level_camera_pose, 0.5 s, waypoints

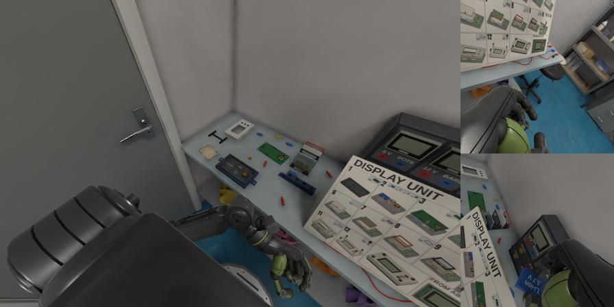R 541 248 163, 0 100 0, 5 0 100, 18, tips 16 24 125, 15 68 125, 6 45 64, -10 42 58, -22 41 52. L 150 484 4, 13 40 -91, -93 -27 -26, 10, tips 17 -29 106, 18 -65 108, 6 -43 74, -10 -40 66, -21 -39 60. Base. Head 33 47. Camera 600, 0 73 68, 100 0 0
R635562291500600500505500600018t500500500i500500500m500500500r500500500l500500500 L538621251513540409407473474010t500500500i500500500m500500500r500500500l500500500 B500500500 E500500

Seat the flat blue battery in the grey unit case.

R635562290500600500505500600002t499508498i501493499l501499501 L537621251513540409407473474010 B498638593
